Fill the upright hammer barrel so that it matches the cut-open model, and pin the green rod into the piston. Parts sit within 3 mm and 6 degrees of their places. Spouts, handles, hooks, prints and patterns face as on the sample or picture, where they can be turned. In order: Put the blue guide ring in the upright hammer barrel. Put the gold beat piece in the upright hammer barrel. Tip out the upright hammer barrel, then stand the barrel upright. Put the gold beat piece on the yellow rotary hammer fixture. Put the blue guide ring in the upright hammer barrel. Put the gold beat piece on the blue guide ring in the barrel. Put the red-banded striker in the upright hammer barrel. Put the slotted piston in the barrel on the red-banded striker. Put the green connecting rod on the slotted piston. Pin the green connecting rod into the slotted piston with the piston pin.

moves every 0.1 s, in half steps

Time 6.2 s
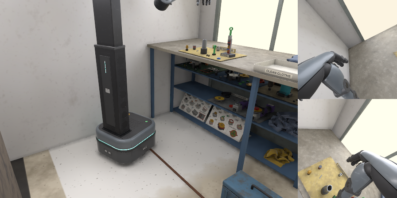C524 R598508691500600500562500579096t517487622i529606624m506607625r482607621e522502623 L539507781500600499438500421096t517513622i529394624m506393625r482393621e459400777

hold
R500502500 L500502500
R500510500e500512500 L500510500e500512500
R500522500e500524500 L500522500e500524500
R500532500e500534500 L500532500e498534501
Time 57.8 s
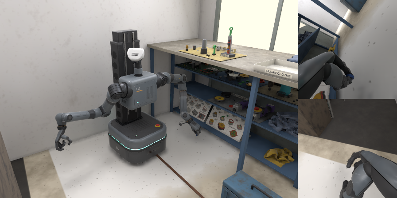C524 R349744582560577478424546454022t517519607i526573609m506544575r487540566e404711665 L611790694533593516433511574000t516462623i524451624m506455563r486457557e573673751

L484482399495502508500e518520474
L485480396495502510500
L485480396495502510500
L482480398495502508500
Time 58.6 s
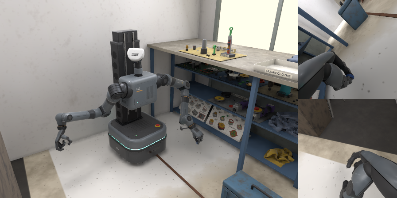C524 R349744582560577478424546454022t517519607i526573609m506544575r487540566e404711665 L602781646519598508435506575000t516462623i524451624m506455563r486457557e580686736

L469476403498500505500
L465478404498500505500
L462476403498502505500e507536431
L462476403498502505500e506532427
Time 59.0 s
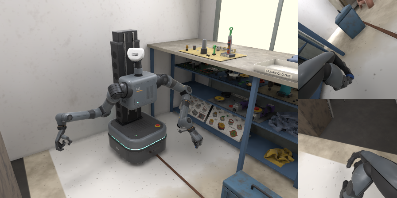C524 R349744582560577478424546454022t517519607i526573609m506544575r487540566e404711665 L594775624515599507435505576000t516462623i524451624m506455563r486457557e582694723

R499502503 L462476403498502505500e501534425
L461476406498500505500e497532422
L461474406496500506500e494526419
L461474406e489522416
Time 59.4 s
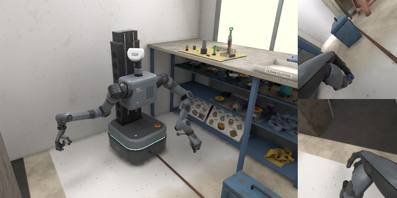C524 R349744582560577478424546454022t517519607i526573609m506544575r487540566e404711665 L587770605511599506435503576000t516462623i524451624m506455563r486457557e582700706

L460476404497502503500e486518413
L460476404498502505500e483514412
L463476405496502506500e480508411
L463474405496502506500e476502411
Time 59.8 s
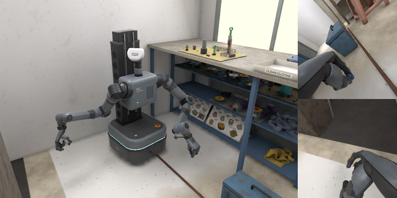C524 R349744582560577478424546454022t517519607i526573609m506544575r487540566e404711665 L578765583508600504436502577000t516462623i524451624m506455563r486457557e579703687

L461476406498502505500e469498409
L460476404498500505500e464492409
L461474406495500504500e461486410
L463474411495502504500e459482417
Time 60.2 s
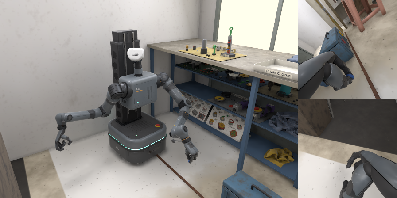C524 R349744582560577478424546454022t517519607i526573609m506544575r487540566e404711665 L570759562503600502436500577000t516462623i524451624m506455563r486457557e571701667

L466478419497502503500e458480424
L475484435497500503500
L482488453497500503500
R499498503 L491494476
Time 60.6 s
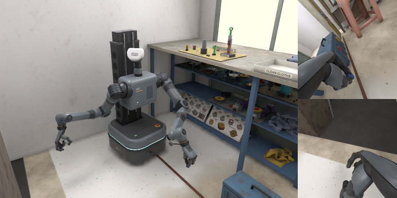C524 R349745582560577478424546454022t517519607i526573609m506544575r487540566e405711665 L563755545500600501437500578000t516462623i524451624m506455563r486457557e564697653

Li499510496
hold
hold
hold
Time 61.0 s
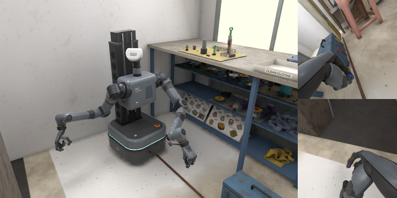C524 R348744582560577478424546454022t517519607i526573609m506544575r487540566e405711666 L562754543500600500437500578000t516461623i524450625m506455563r486457557e563697653

hold
R501500502 L501498502
R501496502e496494495 L499494503e498490494
R501488502e496488495 L498488501e498484494
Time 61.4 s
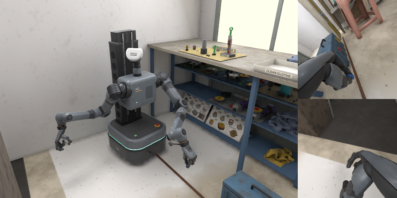C524 R348744582560577478424546454022t517519607i526573609m506544575r487540566e405711666 L562754543500600500437500578000t516461623i524450625m506455563r486457557e564697653

R500482500e496482495 L500482500e495478493
R500476500e495476493 L501476502e493472494
R501470502e496468495 L501470502e493466494
R501464502e496464495 L500466500e493460494
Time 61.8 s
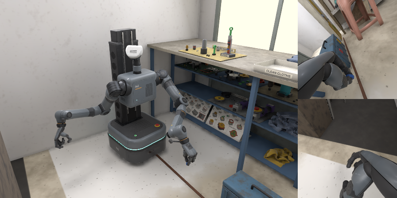C524 R348738582560577478424546454022t517519607i526573609m506544575r487540566e405705666 L562748543500600500437500578000t516461623i524450625m506455563r486457557e564691653

R501458502e495460493 L500460500e495458493
R500452500e493458494 L500452500e498456494
R502450499e492458495 L501450502e498456494
R501454502e493460494 L501454502e498456494
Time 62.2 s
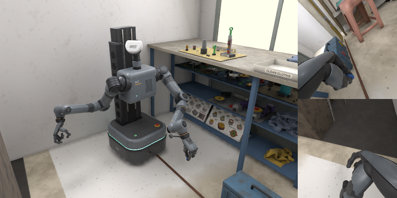C524 R348728582560577478424546454022t517519607i526573609m506544575r487540566e405696666 L562738543500600500437500578000t517461623i524450625m506455563r486457557e564682653

R501460502e495460493 L501462502e495458493
R502464499e495460493 L501464502e493458494
R500460500e495460493 L501460502e493458494
R501458502e493460494 L500458500e495456493
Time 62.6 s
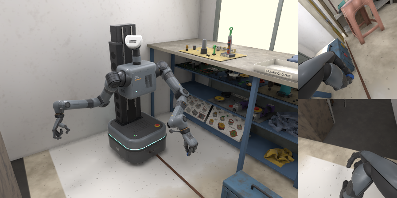C524 R348720582560577478424546454022t517519607i526573609m506544575r487540566e405687666 L562730543500600500437500578000t517461623i524450625m506455563r486457557e564673653

R501462502e493462494 L500462500t503490497i499509497e495458493
R501464502e495462493 L501466502e493460494
R500462500e495460493 L501462502e493458494
R500458500e493460494 L501458502e495456493
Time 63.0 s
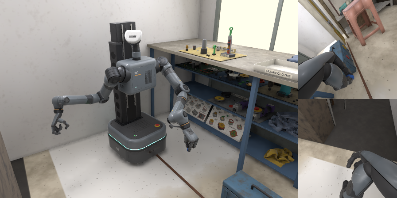C524 R348710582560577478424546454022t517519607i526573609m506544575r487540566e405678666 L562720543500600500437500578000t516462623i524450625m506455563r486457557e564664653

R501460502e493462494 L501460502e495458493
R503462501e495462493 L501464502e493460492
R503462501e495462493 L500464500e493458492
R501462502e495462491 L500462500e493458492
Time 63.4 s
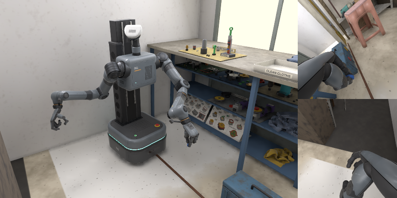C524 R348701582560577478424546454022t517519607i526573609m506544575r487540566e405669666 L562711543500600500437500578000t516462623i524450625m506455563r486457557e564655653

R501462502e493462492 L501462502e493458492
R500462500e493460492 L501464502e493458492
R500458500e493460492 L501460502e493458492
R501460502e493460492 L499458503e493458492
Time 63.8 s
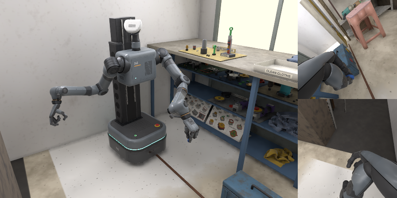C524 R348692582560577478424546454022t517519607i526573609m506544575r487540566e405660666 L562702543500600500437500578000t516462623i524450625m506455563r486457557e564646653

R503462501e493460494 L501462502e493458492
R503462501e493460492 L501464502e493458492
R501458502e493460492 L501460502e493456492
R501460502e493460492 L501460502e493456492
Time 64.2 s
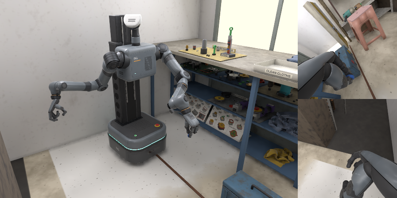C524 R348683582560577478424546454022t517519607i526573609m506544575r487540566e405651666 L562693543500600500437500578000t516462623i524450625m506455563r486457557e564637653

R501460502e493460492 L501460502e492456490
R501462502e493460492 L501462502e492456490
R501460502e493460492 L500460500e492456490
R501460502e493460492 L501460502e492456490
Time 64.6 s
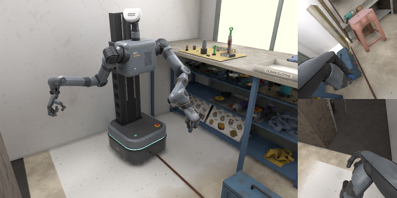C524 R348675582560577478424546454022t517519607i526573609m506544575r487540566e405642667 L562685543500600500437500578000t516462623i524450625m506455563r486457557e564628653

R501460502e492460490 L501460502e493456492
R503462501e492460490 L501462502e492456490
R503460501e491460493 L501460502e492456490
R501458502e490460491 L501458502e492458490
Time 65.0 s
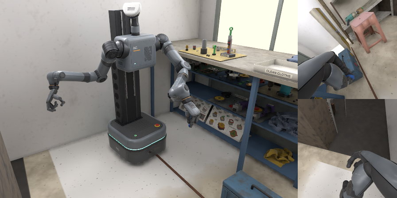C524 R348665582560577478424546454022t517519607i526573609m506544575r487540566e405633667 L562675543500600500437500578000t516462623i524450625m506455563r486457557e565619653

R501460502e490460491 L501462502e492458490
R501460502e490460491 L501462502e492458490
R501460502e490460491 L501460502e492458490
R501462502e492462490 L501462502e490458491
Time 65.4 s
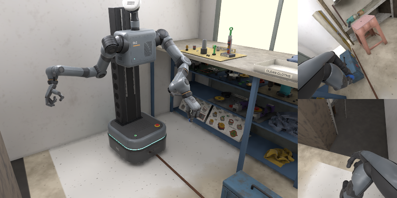C524 R348655582560577478424546454022t517519607i526573609m506544575r487540566e405624667 L562665543500600500437500578000t516462623i524450625m506455563r486457557e565610653

R503462501e492462490 L501464502e490458491
R503464501e492462490 L501464502e490458491
R501468502e492462490 L501468502e489458489
R501474502e493464488 L501474502e487460490
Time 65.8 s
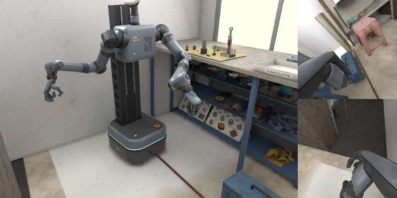C524 R348647582560577478424546454022t517519607i526573609m506544575r487540566e405615667 L562658543500600500437500578000t516462623i524450625m506455563r486457557e564601653

R501480502e491474488 L501482502e489472489
R501488502e490486491 L501490502e490484491
R503494501 L499494503e492492490
hold
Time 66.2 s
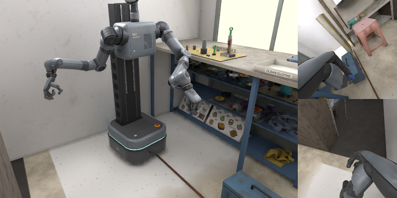C524 R348645582560577478424546454022t517519607i526573609m506544575r487540566e406611667 L562655543500600500437500578000t516462623i524450625m506455563r486457557e564597653

hold
hold
R501496502 L503498501
R501492502e489492489 L503492501e491488488
R501484502e489484489 L501484502e489480489
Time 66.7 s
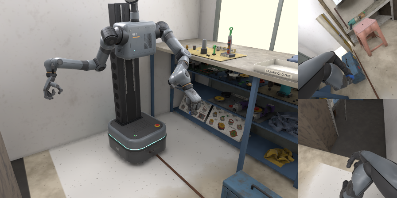C524 R348644582560577478424546454022t517519607i526573609m506544575r487540566e406611667 L562654543500600500437500578000t516462623i524450625m506455563r486457557e564596653

R501478502e490476491 L501478502e490474491
R501470502e490468491 L500472504e490466491
R501462502e489462489 L501464504e490458491
R501456502e489458489 L501456502e491454488
